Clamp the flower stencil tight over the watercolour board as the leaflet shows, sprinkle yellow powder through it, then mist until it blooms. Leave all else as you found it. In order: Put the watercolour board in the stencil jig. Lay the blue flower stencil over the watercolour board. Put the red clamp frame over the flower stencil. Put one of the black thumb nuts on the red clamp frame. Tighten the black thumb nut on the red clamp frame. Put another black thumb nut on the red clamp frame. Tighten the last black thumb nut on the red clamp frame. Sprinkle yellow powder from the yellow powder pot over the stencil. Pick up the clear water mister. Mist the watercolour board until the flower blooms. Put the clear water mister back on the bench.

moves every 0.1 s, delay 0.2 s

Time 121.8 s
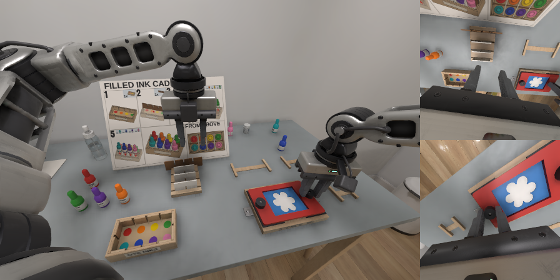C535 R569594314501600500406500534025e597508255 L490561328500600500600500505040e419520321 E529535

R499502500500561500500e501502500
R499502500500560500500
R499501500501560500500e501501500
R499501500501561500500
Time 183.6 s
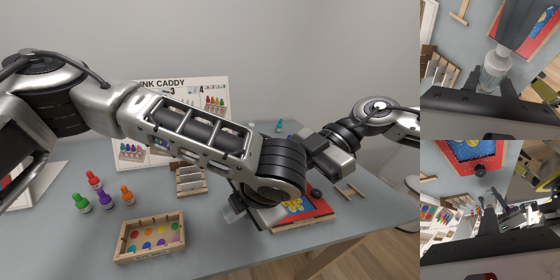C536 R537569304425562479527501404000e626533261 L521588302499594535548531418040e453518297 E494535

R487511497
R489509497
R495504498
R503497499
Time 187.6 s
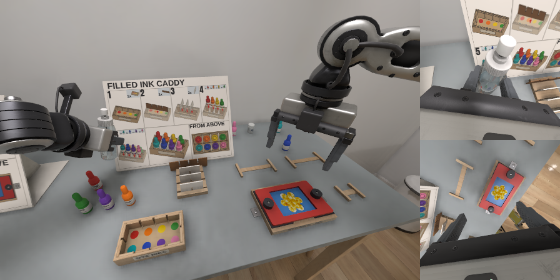C536 R550561316500600500578500437110e612516281 L427565340494561579599515495040e374529248 E494535

L455508521507495493500
L461510520505496494500
L474515519503497496500
L487520519
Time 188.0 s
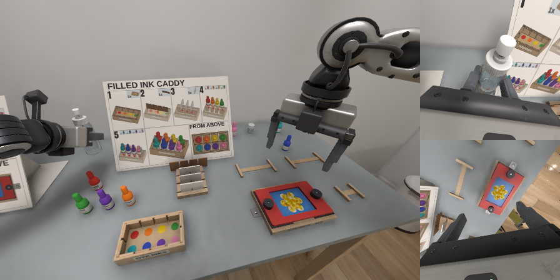C536 R550561316500600500578500437110e612517281 L406569349494554584600503506040e372533241 E494535

L494527522
L495531523
L496532520
L498528514
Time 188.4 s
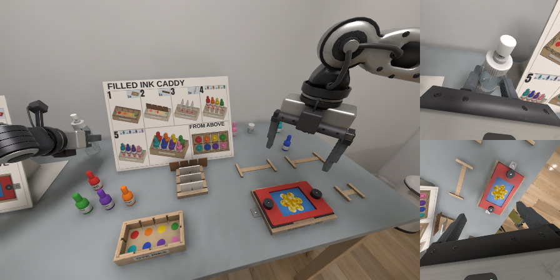C536 R550561316499600500577500437110e612517281 L400579358493552585600501507040e374536248 E494535

L499520507
L500513502
R500500500 L501506500
hold
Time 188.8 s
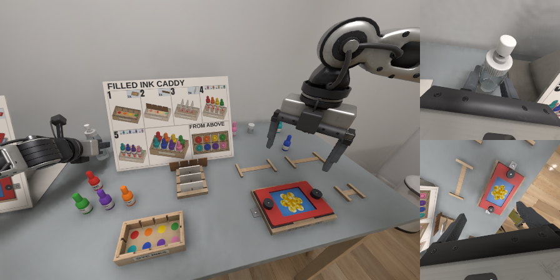C536 R550561316499600500577500437110e612517281 L399590363493552585600501507040e376539253 E494535

hold
hold
L500501500500500500534
hold
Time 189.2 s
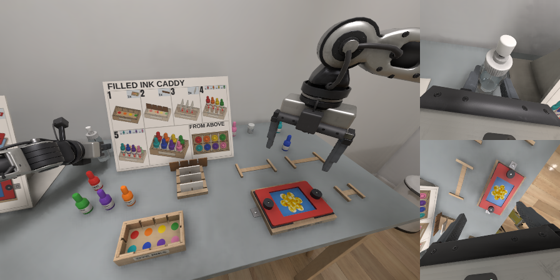C536 R550561316499600500577500437110e612517281 L399590363493552585600501507040e376539253 E494535

hold
hold
L500499499
L500494492
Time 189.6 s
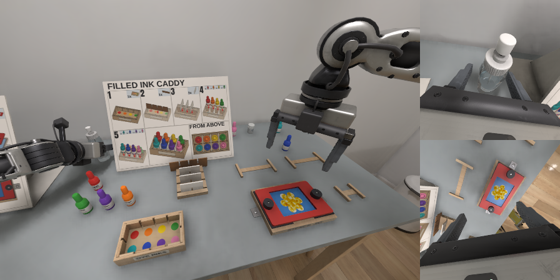C536 R550561316499600500577500437110e612517281 L399590363493552585600501507074e376540253 E494535

L501489485
L502483477
L503480472
L504481473499500499500
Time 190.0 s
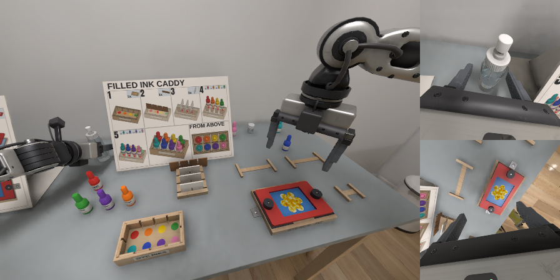C536 R550561316499600500577500437110e612517281 L400587358493552585600501507074e374538247 E494535

L506483476497500499500
L508481475495500499500
L511478471493500499500
L513477470492500499500
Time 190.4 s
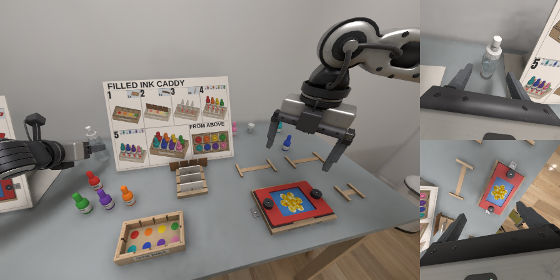C536 R550561316499600500577500437110e612517281 L402579347494555584600500508074e371536237 E494535

L514478470491500500536
L514481473490500499500
L514484476489500499500
L516484476487500499500
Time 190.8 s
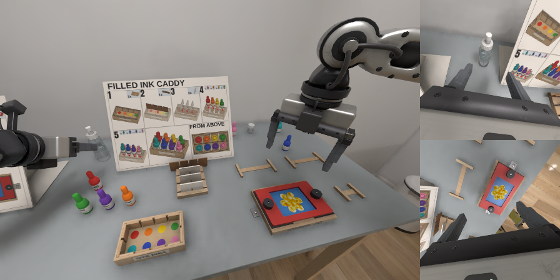C536 R550561316499600500577500437110e612517281 L408568332494566575600500508110e371534231 E494535

L517483475486500499500
L515485478487500499500e502487509
L511490484490500499500
L506494492
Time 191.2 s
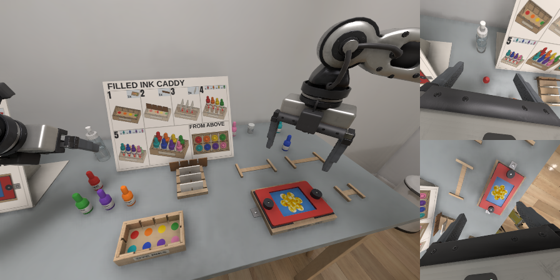C536 R550561316499600500577500437110e612517281 L414562323495577563600500508110e371531234 E494535

L502498498498500500500
L500500500
hold
hold
